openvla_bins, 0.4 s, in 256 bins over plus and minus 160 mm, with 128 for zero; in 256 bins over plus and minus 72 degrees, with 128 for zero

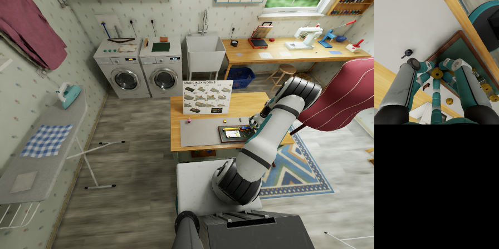R 544 12 1011, -1 53 85, -100 -6 3, 29, tips 0 -22 147, 21 -7 147, 13 18 147, -14 18 146, -22 -7 147. Base. Camera 941, 1 -54 -84

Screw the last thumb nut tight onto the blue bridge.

128 128 127 128 92 71 13 128 133 128 124 130 128 126 124 128 130 126 128 132 130 128 128 128 128
